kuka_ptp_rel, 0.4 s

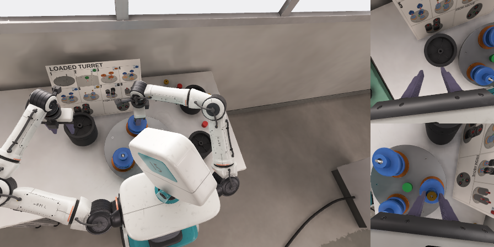R joints 128 -1 -123 78 -44 72 155, 461 26 150, 0 0 -100, 100 -10 0, 42. L joints 122 61 -103 98 107 -103 25, 438 346 204, 0 0 -100, -20 -98 -1, 57. Torso joints 329. Base. Camera -26 146 1196, 35 -30 -89, -28 -94 20

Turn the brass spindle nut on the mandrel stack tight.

R: PTP_REL {A1 -1.32, A2 0.97, A3 2.06, A4 0.21, A5 -2.36, A6 1.10, A7 -10.11}
L: PTP_REL {A1 -0.03, A2 -0.10, A3 -0.01, A4 -0.07, A5 0.01, A6 0.01, A7 0.02}
